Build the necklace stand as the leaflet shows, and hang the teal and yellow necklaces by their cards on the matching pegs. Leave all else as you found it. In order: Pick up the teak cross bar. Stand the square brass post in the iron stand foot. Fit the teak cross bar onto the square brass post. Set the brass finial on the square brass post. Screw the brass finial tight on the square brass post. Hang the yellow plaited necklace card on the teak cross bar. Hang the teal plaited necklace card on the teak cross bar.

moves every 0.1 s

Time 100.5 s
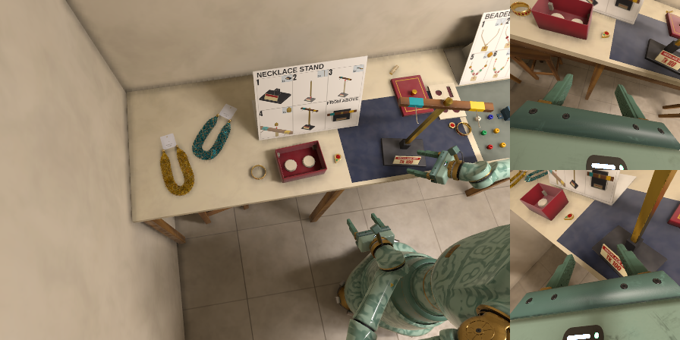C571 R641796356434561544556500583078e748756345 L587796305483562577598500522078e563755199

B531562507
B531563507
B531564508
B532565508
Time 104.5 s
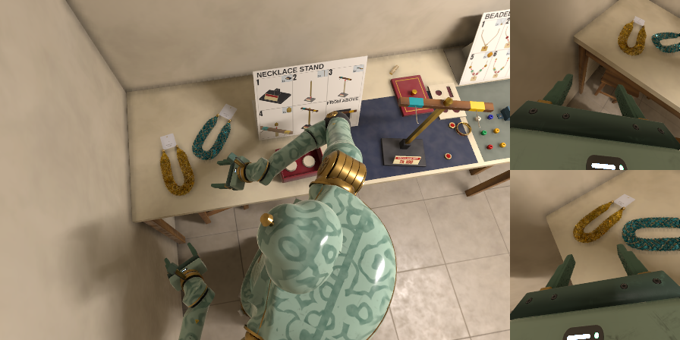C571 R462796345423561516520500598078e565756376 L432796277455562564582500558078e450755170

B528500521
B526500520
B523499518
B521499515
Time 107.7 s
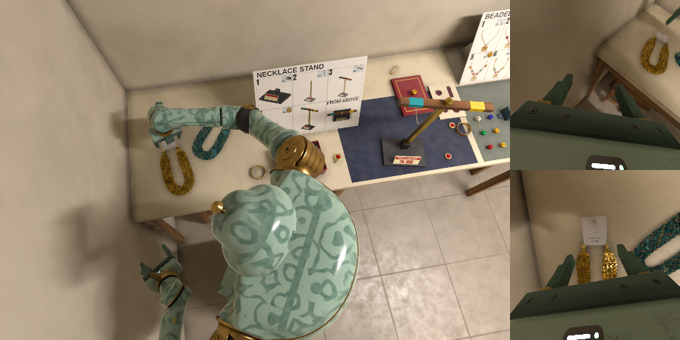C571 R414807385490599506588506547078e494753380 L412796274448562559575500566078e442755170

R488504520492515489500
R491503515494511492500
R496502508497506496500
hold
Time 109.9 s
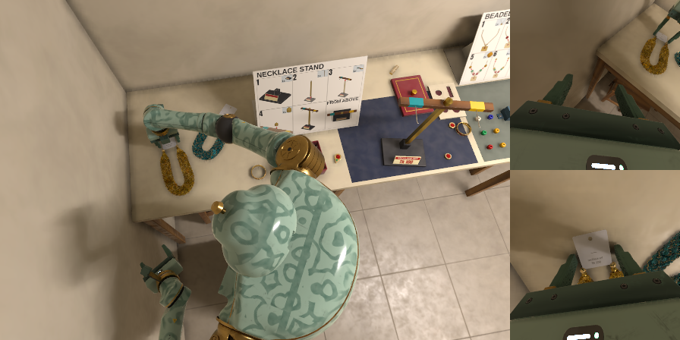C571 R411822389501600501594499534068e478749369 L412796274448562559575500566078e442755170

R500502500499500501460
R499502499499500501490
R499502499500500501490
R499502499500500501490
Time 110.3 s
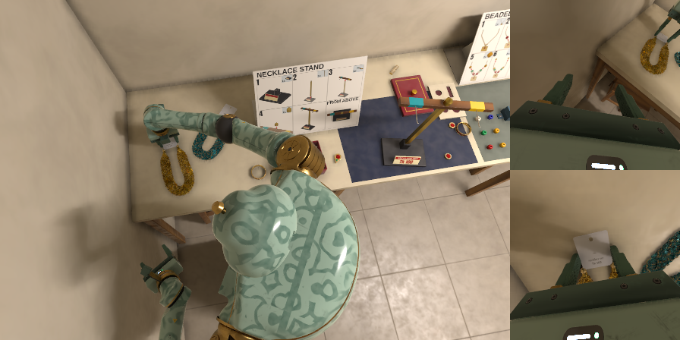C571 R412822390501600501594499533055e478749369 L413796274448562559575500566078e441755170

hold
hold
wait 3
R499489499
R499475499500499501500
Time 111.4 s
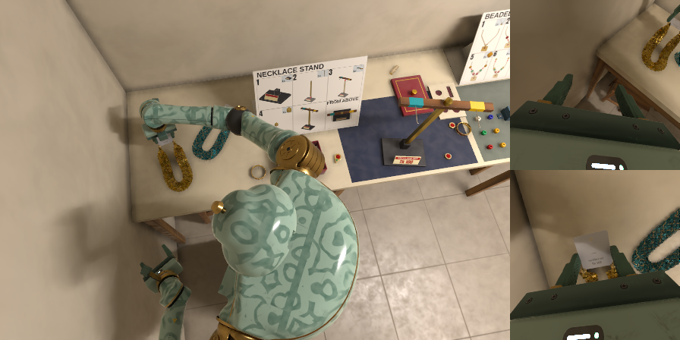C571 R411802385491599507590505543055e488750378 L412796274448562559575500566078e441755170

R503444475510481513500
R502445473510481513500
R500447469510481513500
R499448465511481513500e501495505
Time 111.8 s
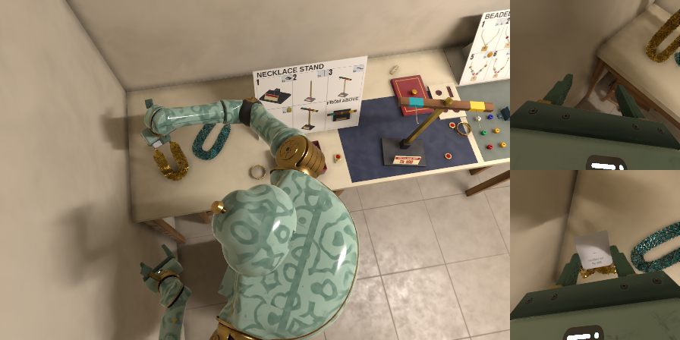C571 R412779373468593516572513568055e496748384 L412796274448562559575500566078e441755170

R499451461511481512500e496496500
R498453457510481512500
R496457453510482512500
R495461450509483512500
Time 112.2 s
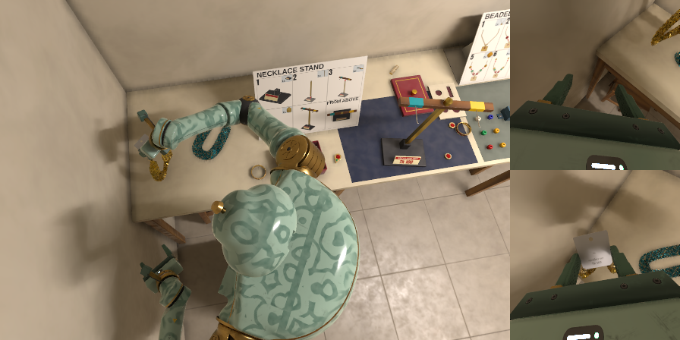C571 R410760355447583519548511587055e492746383 L412796274448562559575500566078e442755170

R495463449509484512500
R495464448509484512500e475498482
R496466448508484511500e474498479
R496468451507485511500e474495480
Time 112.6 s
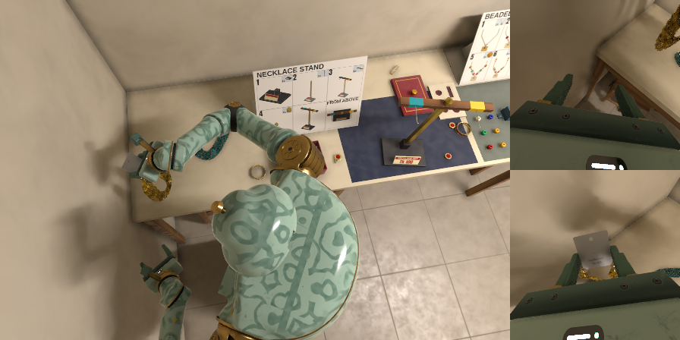C571 R408744333430570514524505597055e481744376 L412796274448562559575500566078e442755170

R497474461506488509500e479494483
R498481471505491506500
R499489484502495504500
hold
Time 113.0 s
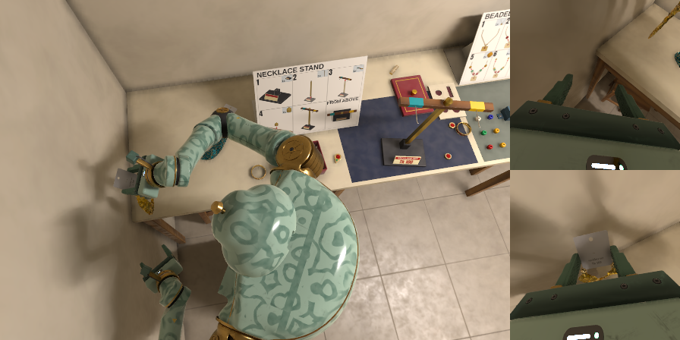C571 R407736320422562509511500599055e474742371 L412796274448562559575500566078e441755170

R501500500500500500500
hold
hold
hold
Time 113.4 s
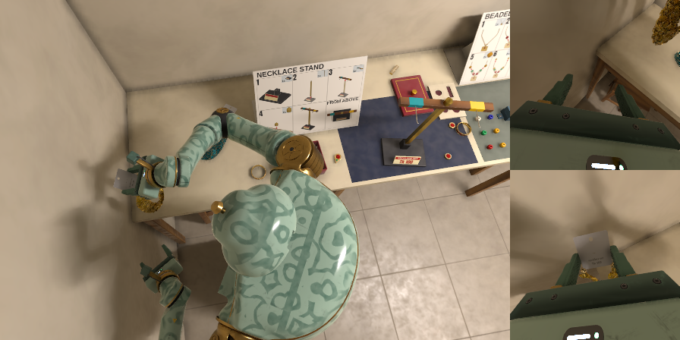C571 R407736320422562509511499599055e474742370 L412796274448562559575500566078e441755170

hold
hold
hold
hold
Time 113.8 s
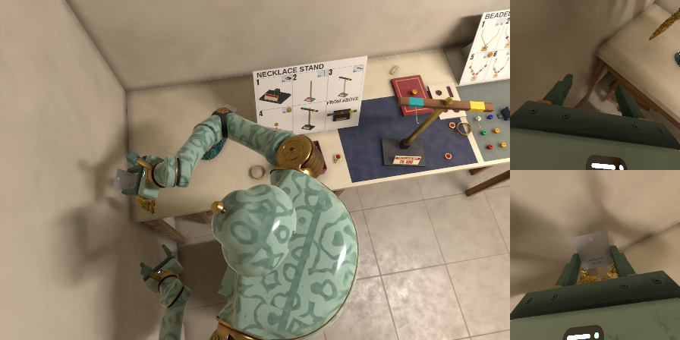C571 R407736320422562509511500599055e474742370 L412796274448562559575500566078e441755170

hold
hold
hold
hold
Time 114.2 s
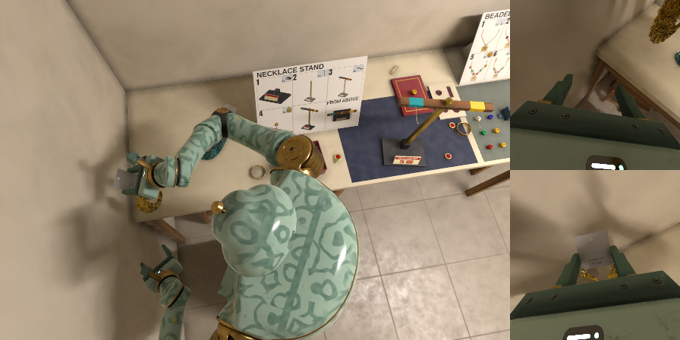C571 R407736320422562509511500599055e474742370 L412796274448562559575500566078e441755170

hold
hold
hold
hold
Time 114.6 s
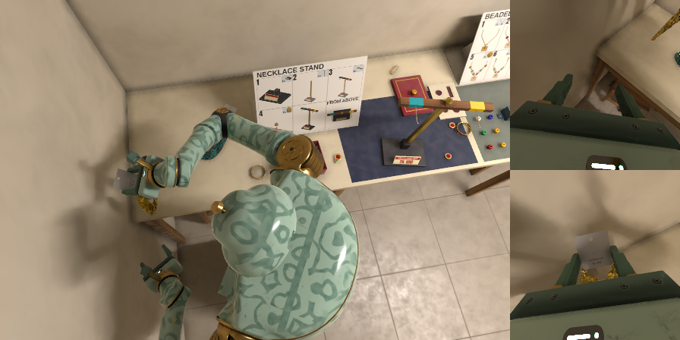C571 R407736320422562509511500599055e474742370 L412796274448562559575500566078e441755170

hold
hold
hold
hold
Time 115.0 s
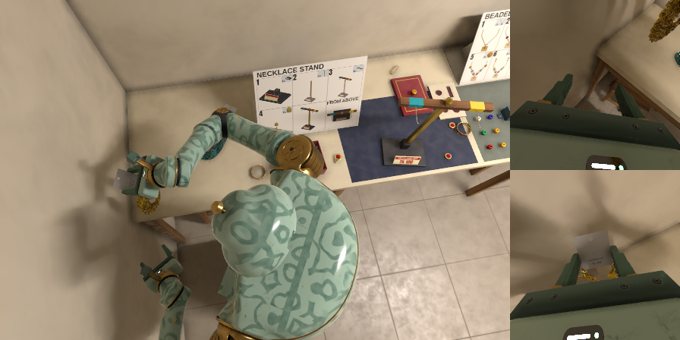C571 R407736320422562509511500599055e474742370 L412796274448562559575500566078e441755170

hold
hold
hold
hold
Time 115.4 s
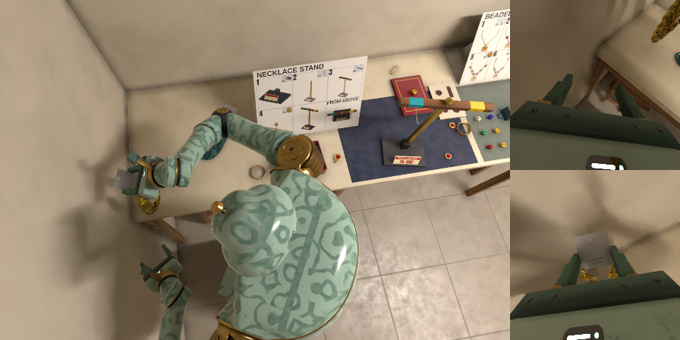C571 R407736320422562509511500599055e474742370 L412796274448562559575500566078e441755170

B499500497
B497498488
B494496476
B490495463
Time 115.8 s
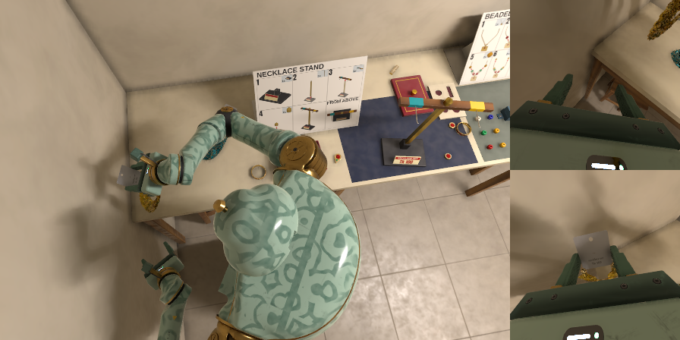C571 R410736324422562512514499599055e480742372 L414796278450562561578500563078e440755173

B487494452
B485492442
B482491434
B481490428
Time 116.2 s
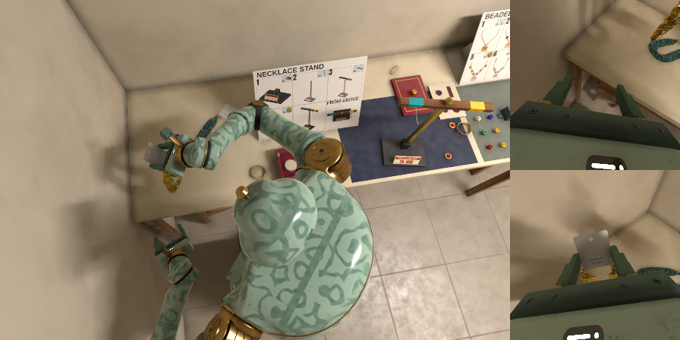C571 R429736342425562524531500595055e505742378 L425796296461562568587500549078e432755188

B480490425
B479490424
B479490425
B481491429
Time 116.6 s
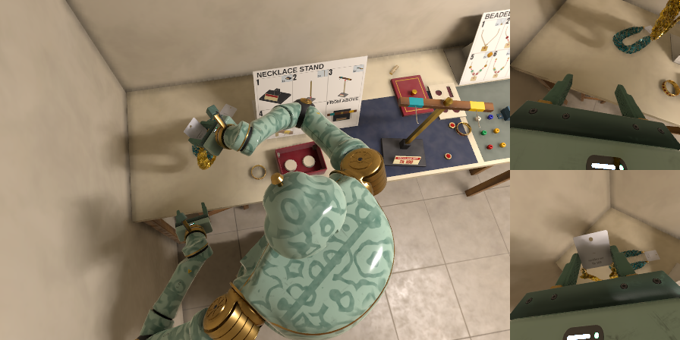C571 R455736359431562539549500587055e541742379 L442796315476562575595500531078e427755210

B483491435
B485492443
B487493452
B490495464
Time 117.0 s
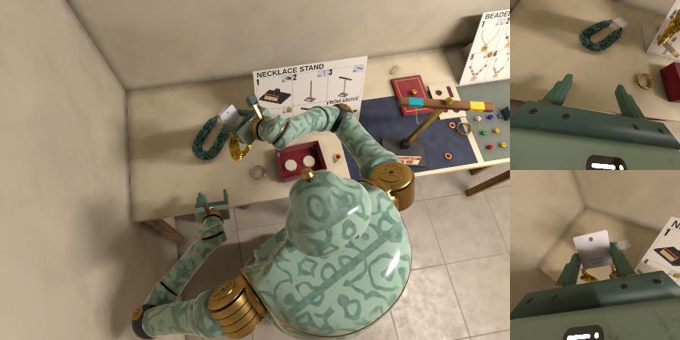C571 R484736371441562552565500576055e568742374 L462796330491562578599500511078e426755227

B494497477
B498499489
B500501488
B502504473
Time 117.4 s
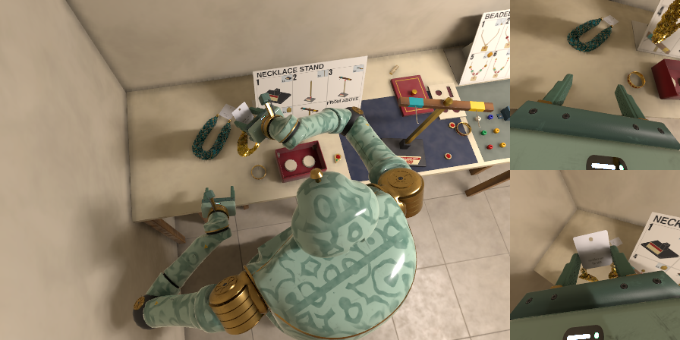C571 R491736373444562555570499572055e575742371 L467796333495562578600500506078e426755233

B504506458
B505506453
B505506458
B503504472
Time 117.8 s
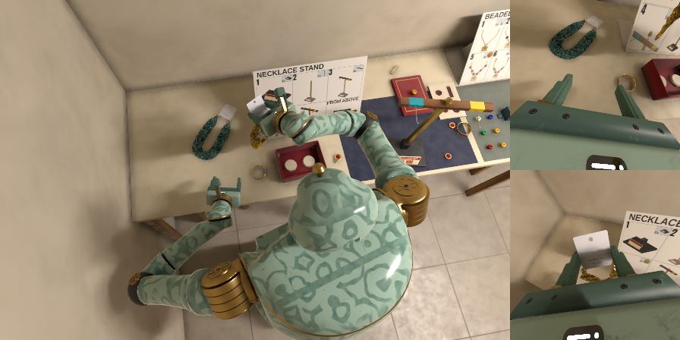C571 R503736379451562562578500563055e586742367 L474796343505562578600500493078e420755249

hold
B500501497
B500501498
B501501496
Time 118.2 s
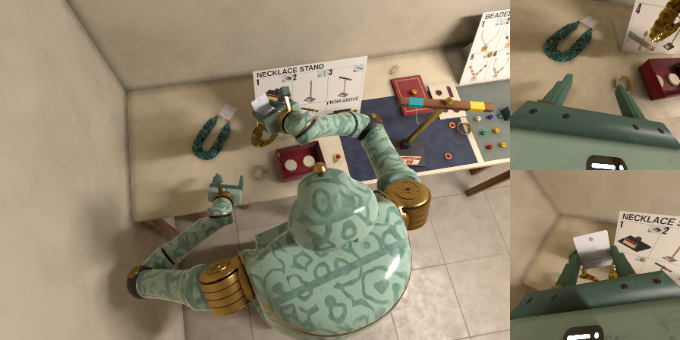C571 R505736380452562563580500561055e588742366 L476796345507562578600500491078e419755251

B501501494
B501501492
B501501491
B501501489
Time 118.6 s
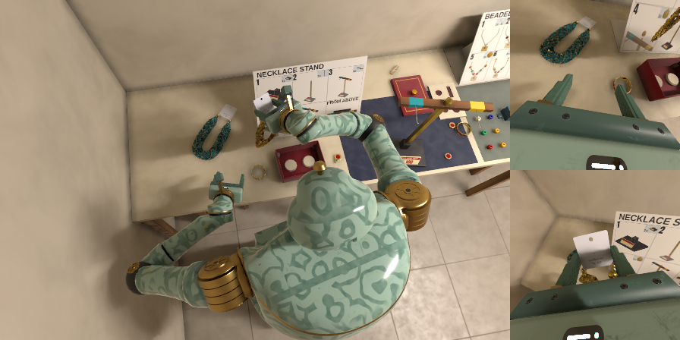C571 R507736381454562564581500559055e590742365 L477796346509562578599500489078e419755255

B501502488
B501502487
B501502485
B502502484
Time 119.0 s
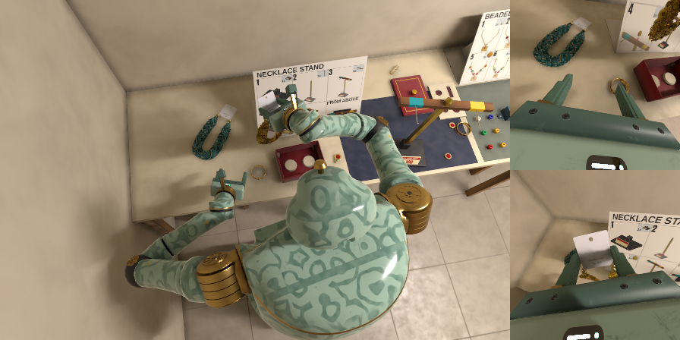C571 R511736383457562566583499556055e593742363 L479796349512562578599500485078e418755260

B502502484
B501502483
B501503483
B502503483
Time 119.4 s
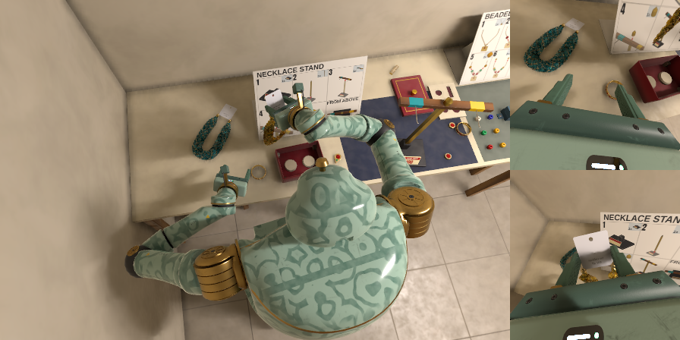C571 R516736384460562568586500551055e597742361 L483796352516562577598500480078e416755266

B502503482
B502502482
B502502483
B501503483
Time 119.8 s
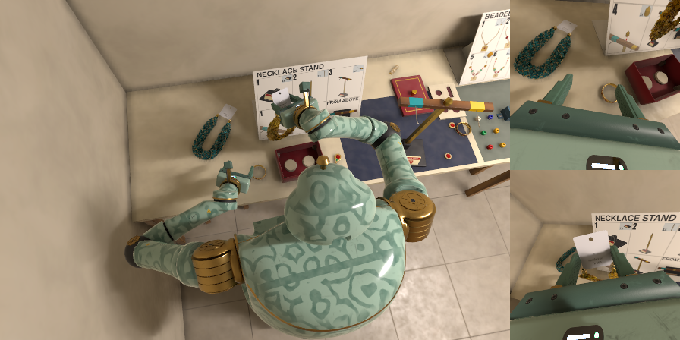C571 R521736386464562570588500547055e601742358 L486796356520562576597500474078e416755273

B501503483
B502502484
B502502486
B501502487
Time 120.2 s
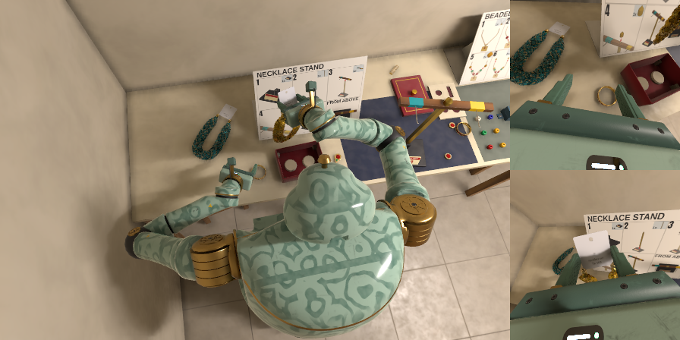C571 R526736387467562571591500542055e604742355 L490796358524562575595500470078e415755279

B501502487
B501501488
B501501490
B501501492
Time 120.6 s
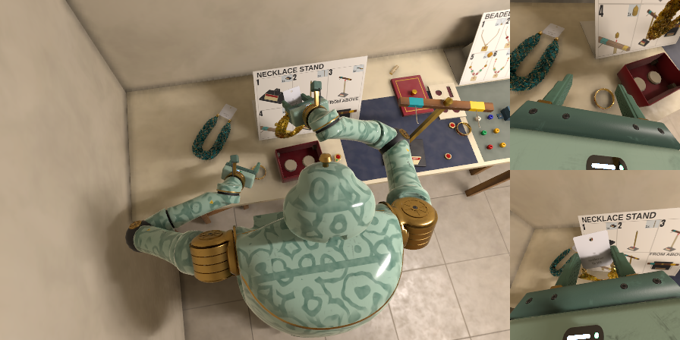C571 R530736387469562573592500539055e606742353 L492796360526562574594500466078e415755284

B501501493
B500501495
B500501497
hold
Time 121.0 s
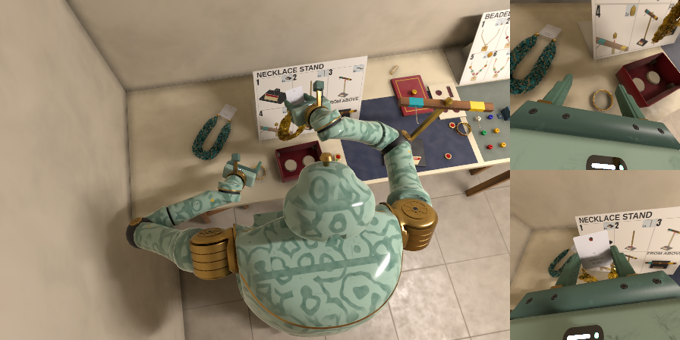C571 R531736388471562573593500538055e607742352 L494796361528562574594500465078e415755286

hold
B500500499
hold
B500500498
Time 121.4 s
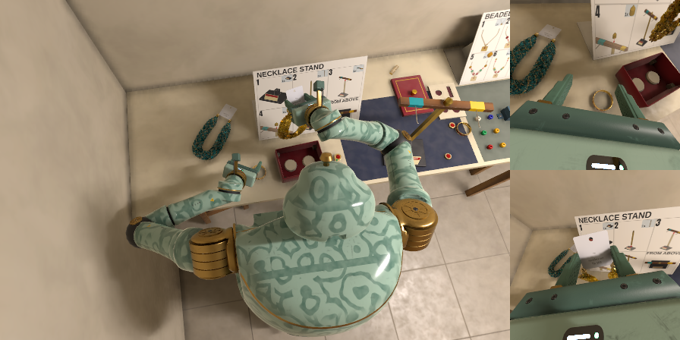C571 R531736388471562573593500537055e608742352 L494796361528562574594500465078e415755286

B500500497
B500500497
B501501497
B501501496
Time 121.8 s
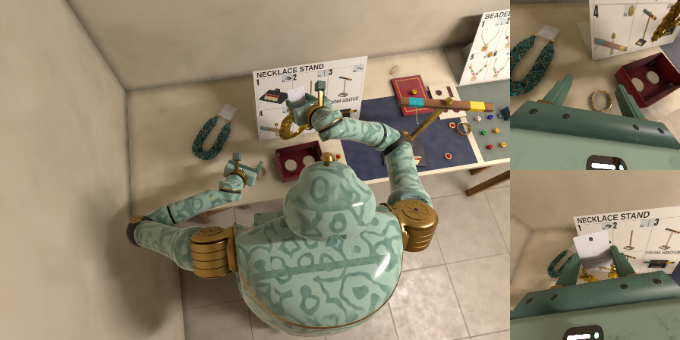C571 R532736388471562573593500537055e608742351 L494796362528562573593500464078e415755287

B500501495
B500501495
B501501494
B501501494
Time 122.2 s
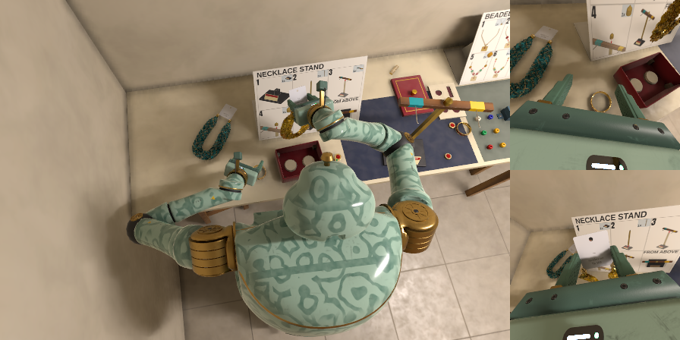C571 R534736388473562574594500535055e609742350 L496796362530562573593500462078e415755290

B500501493
B500501493
B501501493
B501501492
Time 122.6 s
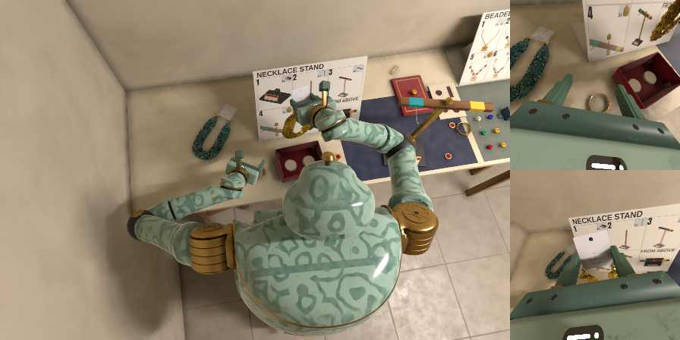C571 R536736388474562574594500533055e610742349 L497796363531562572592500461078e415755292

B501501492
B501501492
B501501492
B501501491
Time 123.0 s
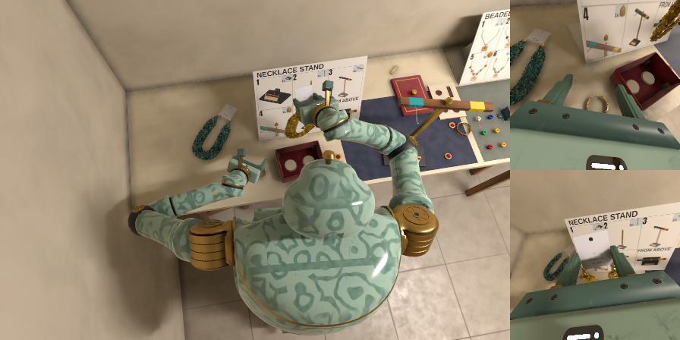C571 R538736388476562575595500531055e612742347 L499796365533562571591500458078e415755295

B501501491
B501501491
B501501491
B500502491
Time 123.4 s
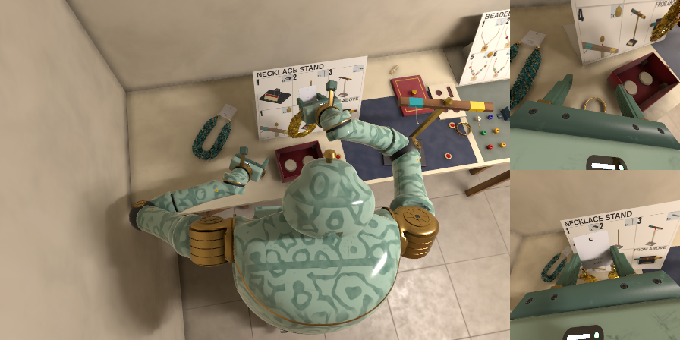C571 R541736389478562576596500528055e614742346 L501796366535562571590500456078e416755299

B500502491
B501501491
B501501491
B501501491
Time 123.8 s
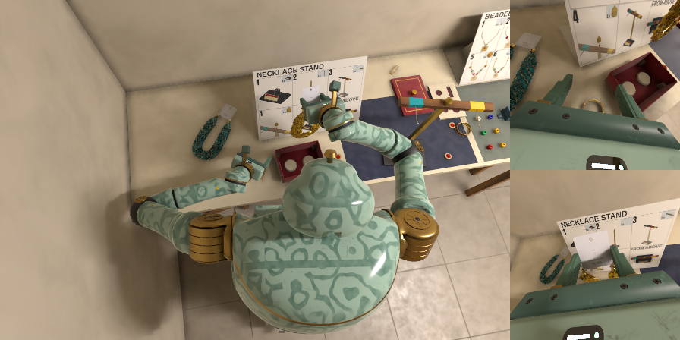C571 R544736389480562576597500526055e615742344 L504796367537562570588500453078e416755302

B501501492
B501501492
B501501492
B501501492
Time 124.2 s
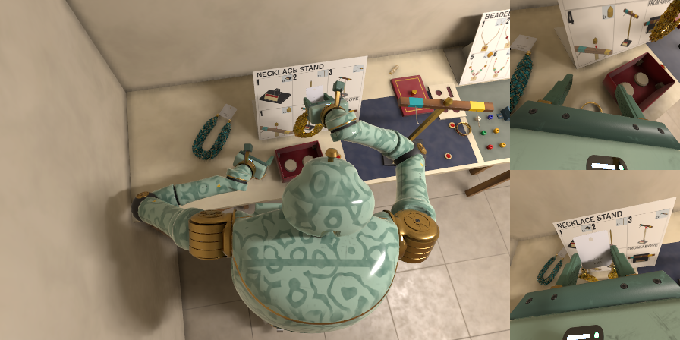C571 R547736389482562577597500523055e617742342 L506796368538562569587500451078e417755306

B500501493
B500501493
B501501493
B501501494
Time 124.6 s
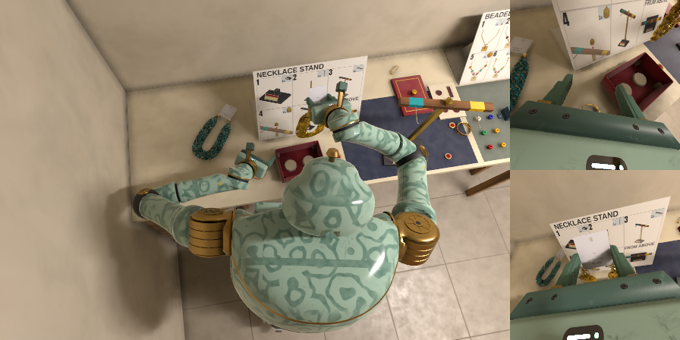C571 R549736388484562577598499521055e618742340 L507796369540562568586500449078e417755309

B500501495
B500501495
B501501495
B501501496
